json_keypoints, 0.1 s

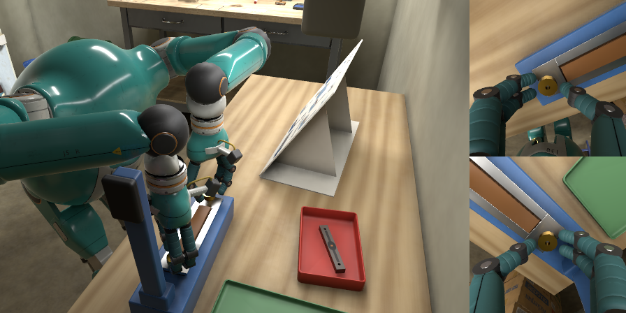R 529 -272 96, 0 0 -100, 88 -48 0, 29, tips 0 -24 145, 12 22 146, -12 23 147. L 479 -99 94, 0 1 -100, -25 -97 -1, 31, tips 0 25 146, 12 -23 147, -12 -23 147. Base. Camera 850 -608 588, -44 71 -55, 85 53 2
{"right": {"points": [529.4, -272.1, 215.7, 507.7, -260.0, 95.8, 550.9, -283.6, 95.7], "thumb": [0.0, -23.9, 145.3], "index": [11.5, 22.2, 146.1], "middle": [-11.5, 22.7, 146.5]}, "left": {"points": [478.8, -99.8, 213.9, 472.5, -123.5, 93.8, 485.3, -74.6, 94.1], "thumb": [0.0, 24.8, 145.8], "index": [11.5, -23.1, 146.8], "middle": [-11.5, -22.7, 146.6]}, "base": [0.0, 0.0, 0.000]}

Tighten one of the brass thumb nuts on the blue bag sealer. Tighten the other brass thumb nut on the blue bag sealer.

{"right": {"points": [529.3, -272.1, 215.2, 503.7, -271.4, 95.3, 554.6, -272.4, 95.2], "thumb": [0.0, -24.4, 145.3], "index": [11.5, 22.6, 146.0], "middle": [-11.5, 23.0, 146.5]}, "left": {"points": [479.0, -99.3, 213.7, 485.1, -122.9, 93.5, 474.0, -73.8, 93.9], "thumb": [0.0, 24.9, 145.7], "index": [11.5, -23.0, 146.7], "middle": [-11.5, -23.2, 146.8]}, "base": [0.0, 0.2, 0.000]}
